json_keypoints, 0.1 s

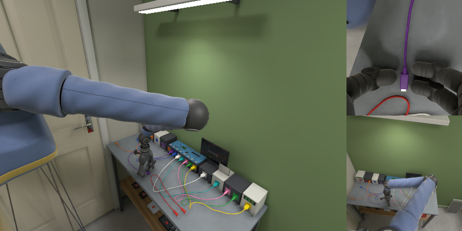R 586 -183 6, 0 0 -100, 97 25 0, 19, tips 0 -22 159, 15 20 160, -15 20 160. Base. Camera 37 -882 814, 69 60 -41, 66 -75 1
{"arm": {"points": [586.1, -183.2, 125.7, 566.6, -187.8, 5.8, 604.8, -178.0, 5.7], "thumb": [0.0, -21.7, 158.8], "index": [15.2, 20.0, 160.4], "middle": [-15.2, 20.3, 160.3]}, "base": [0.0, 0.0, 0.000]}

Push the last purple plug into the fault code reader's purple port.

{"arm": {"points": [586.5, -184.0, 120.1, 567.5, -188.4, 0.1, 605.5, -178.7, 0.1], "thumb": [0.0, -21.8, 158.7], "index": [15.2, 20.2, 160.3], "middle": [-15.2, 20.4, 160.2]}}
